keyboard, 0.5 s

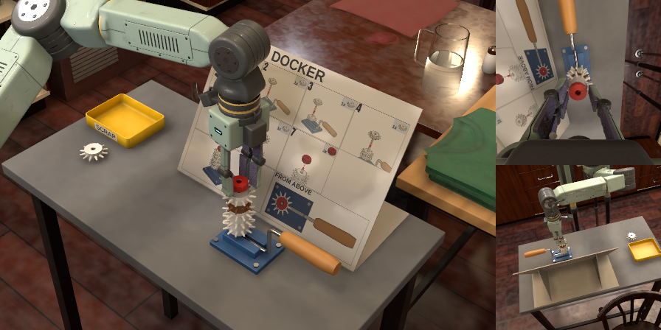R -5 753 869, 0 100 0, -75 0 -66, 36. Camera 1723, 1 64 77, 100 -1 0

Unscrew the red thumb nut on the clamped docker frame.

> r2 w1 e54
